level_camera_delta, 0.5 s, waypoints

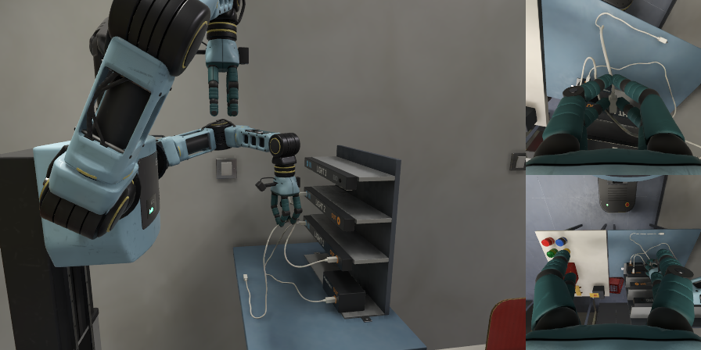R -82 -11 684, 0 100 0, -14 0 99, 112, tips 19 -66 131, 19 66 131, -19 66 131, -19 -66 131. L 66 303 914, 3 100 2, -47 -1 88, 0, tips 19 5 132, 19 -8 132, -19 -12 130, -19 11 131. Base. Camera 564, 0 18 98, 100 0 0

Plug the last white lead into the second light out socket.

R500500499 L562482442500534498500t500477485i500534477m500530482r500470481 B500500500
